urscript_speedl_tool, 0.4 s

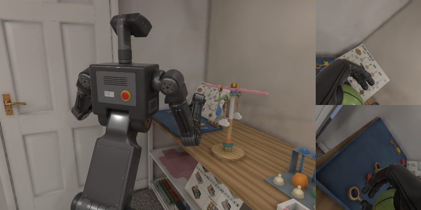R 224 493 1335, 20 97 10, -46 0 89, 9, tips 16 37 122, 23 62 124, 6 61 124, -10 40 65, -21 39 59. L -63 259 1482, 97 0 -25, -25 2 -97, 30, tips 15 -24 125, 24 -70 125, 7 -69 125, -10 -40 66, -22 -39 59. Base. Camera 1383, 0 27 96, 100 0 0

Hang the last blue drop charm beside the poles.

speedl(in_tool([-0.102, 0.068, 0.102, 0.02, 0.48, 0.16]), a=5) # right
rq_move(198) # right
set_thumb([0.000, 0.000, 0.000]) # right
set_index([0.000, 0.000, 0.000]) # right
set_middle([0.000, 0.000, 0.000]) # right
set_ring([0.000, 0.000, 0.000]) # right
set_little([0.000, 0.000, 0.000]) # right
speedl(in_tool([0.000, 0.000, 0.001, 0.00, 0.00, 0.00]), a=5) # left
rq_move(174) # left
set_thumb([0.000, 0.000, 0.000]) # left
set_index([0.000, 0.000, 0.000]) # left
set_middle([0.000, 0.000, 0.000]) # left
set_ring([0.000, 0.000, 0.000]) # left
set_little([0.000, 0.000, 0.000]) # left
set_base([0.000, 0.000, 0.000])
